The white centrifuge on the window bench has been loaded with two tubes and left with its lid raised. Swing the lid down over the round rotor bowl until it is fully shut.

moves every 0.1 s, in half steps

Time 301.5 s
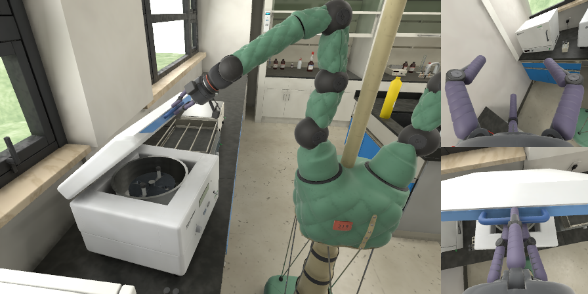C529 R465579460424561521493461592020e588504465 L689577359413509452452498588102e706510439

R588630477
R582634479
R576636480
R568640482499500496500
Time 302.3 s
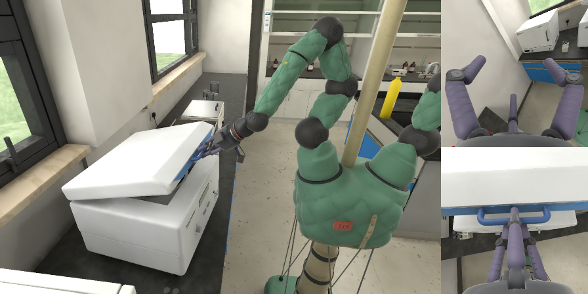C529 R486620454425562521493461592019e582515466 L689577359413509452452498588102e706510439

R529632493498500494500
R521616494
R514600497
R510582498
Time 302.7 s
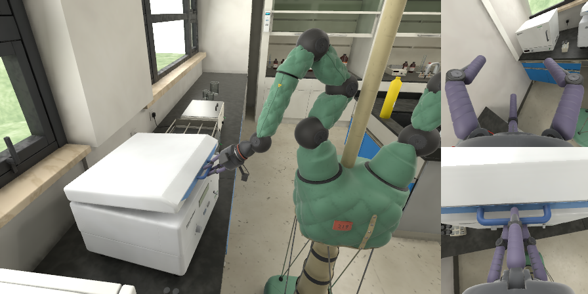C529 R491639453425563521492461592019e572524462 L689577359413509452452498588102e706510439

R506570500
R504558500
R502548499
R502536499
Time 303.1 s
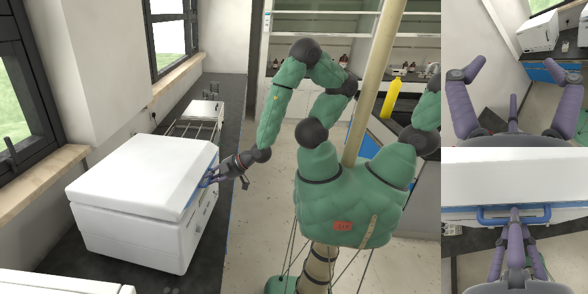C529 R491648453425563521492461592019e566530459 L689577359413509452452498588102e706510439

hold
hold
hold
hold
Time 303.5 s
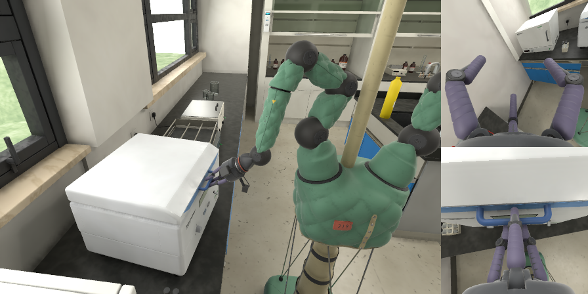C529 R491650453425563521492461592019e565531459 L689577359413509452452499588102e706510439

hold
R505504502499500498510
R510502503499500498518
hold
hold
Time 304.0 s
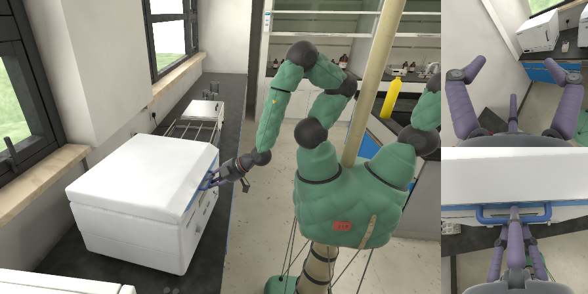C529 R492651453426564520492461592031e565531459 L688577359413509452452499588102e706510439

hold
R500492504
hold
R500494504
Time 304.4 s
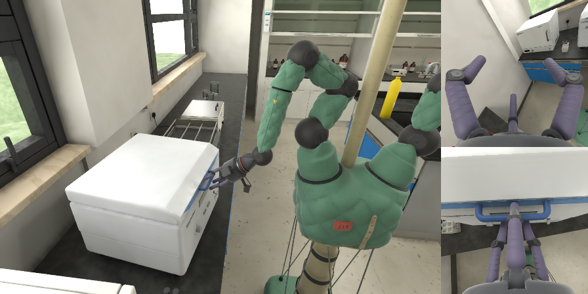C529 R493651453426564520492461592037e566531459 L689577359413509452452498588102e706510439

R513488499
R529478493
R556468485e532472522
R578460479498500501540e534462532
